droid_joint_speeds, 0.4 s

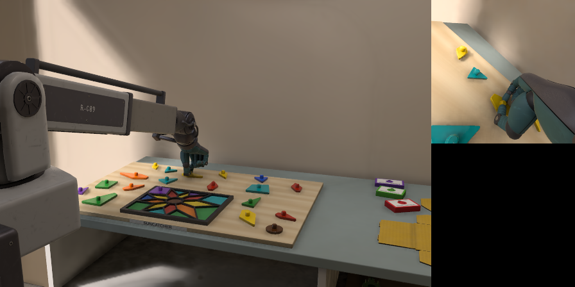R joints -8 76 222 3 -39 -5, 831 137 15, 0 0 -100, 98 20 0, 0, tips 18 36 104, 19 58 104, 6 34 81, -8 30 74, -17 31 65. Torso joints 685. Base. Camera -396 -684 489, 83 49 -24, 51 -86 0

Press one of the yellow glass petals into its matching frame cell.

[0.00, 0.04, -0.006, 0.00, -0.04, 0.01, 1.00, 0.000, 0.000, 0.000, 0.000, 0.000, 0.000, 0.000, 0.000, -0.009, 0.000, 0.000, -0.008, 0.001, 0.001, -0.003, 0.000, 0.000, 0.000, 0.000]
